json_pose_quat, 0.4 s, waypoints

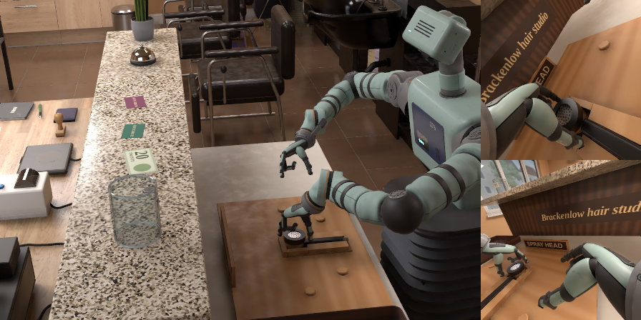R 433 -180 908, 4 82 -57, 100 -5 0, 49, tips 12 -3 104, 13 81 106, 5 36 63. L 497 31 834, -2 0 -100, -84 55 1, 50, tips 13 4 104, 12 -82 105, 6 -36 62. Camera 950 1541 1853, -18 -88 -45, -98 21 -3
{"right": {"position": [0.433, -0.180, 0.908], "rotation": [0.319, -0.642, -0.611, -0.335], "gripper": 0.049, "thumb": [0.012, -0.003, 0.104], "index": [0.013, 0.081, 0.106], "middle": [0.005, 0.036, 0.063]}, "left": {"position": [0.497, 0.031, 0.834], "rotation": [0.007, 0.475, -0.880, -0.004], "gripper": 0.050, "thumb": [0.013, 0.004, 0.104], "index": [0.012, -0.082, 0.105], "middle": [0.006, -0.036, 0.062]}}

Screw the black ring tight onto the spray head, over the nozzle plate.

{"right": {"middle": [0.006, 0.036, 0.063]}, "left": {"position": [0.499, 0.030, 0.835], "rotation": [0.002, 0.780, -0.625, -0.001], "index": [0.013, -0.081, 0.105]}}
